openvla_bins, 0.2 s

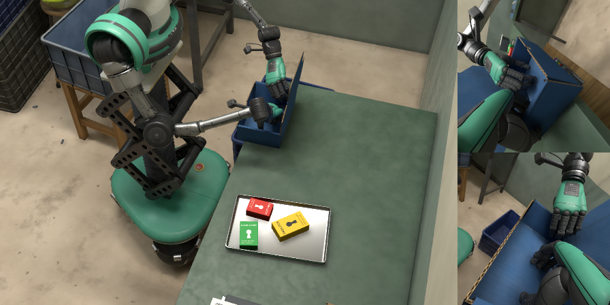R 127 -90 2079, 4 64 77, 37 -72 58, 51, tips 15 14 124, 21 80 125, 4 79 125, -12 80 121, -28 82 109. L 196 -210 2151, 50 66 55, 30 -73 61, 16, tips 15 -36 123, 21 -68 125, 4 -66 124, -12 -64 121, -28 -65 109. Base. Camera 2409, -3 -64 -77

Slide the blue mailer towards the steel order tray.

128 128 128 128 128 128 96 128 128 128 128 128 128 128 128 128 128 128 128 128 128 128 128 127 126 128 128 128 3 129 125 127 129 130 127 128 130 128 128 129 128 129 130 128 128 128 128
